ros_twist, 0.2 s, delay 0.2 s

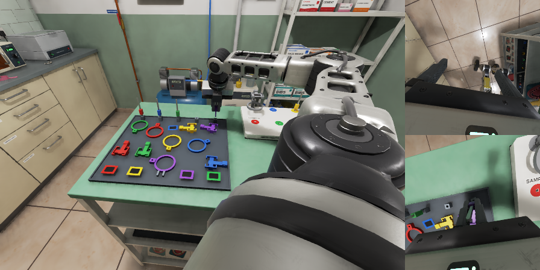R 380 -582 942, 15 -25 -96, -86 -51 0, 12. L 420 358 1069, 0 0 -100, 0 -100 0, 110. Base. Head -55 40. Camera 89 -70 1286, 44 -63 -64, -82 -57 0

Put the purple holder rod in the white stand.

right_twist: {linear: {x: -0.024, y: -0.010, z: 0.061}, angular: {x: 0.00, y: 0.00, z: 0.00}}
right_gripper: {position: 0.000}
left_twist: {linear: {x: 0.000, y: 0.000, z: 0.000}, angular: {x: 0.00, y: 0.00, z: 0.00}}
left_gripper: {position: 0.110}
cmd_vel: {linear: {x: 0.000, y: 0.000}, angular: {z: 0.00}}
head: {pan: 0.00, tilt: 0.00}
